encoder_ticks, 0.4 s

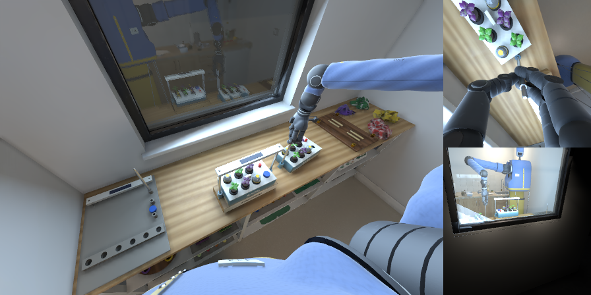R joints 116 66 -131 106 -71 5 -36, 666 -546 261, -1 0 -100, -96 28 1, 0, tips 0 -8 175, 15 4 177, -15 7 177. Torso joints 929. Base. Camera 134 -27 884, 66 -14 -74, -21 -98 0
3364,2797,556,3257,1241,2102,1639,0,0,-8,175,15,4,177,-15,7,177,929,0,0,2048

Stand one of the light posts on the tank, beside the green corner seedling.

3361,2798,556,3258,1243,2100,1640,0,0,-4,173,15,2,176,-15,5,176,929,0,0,2048
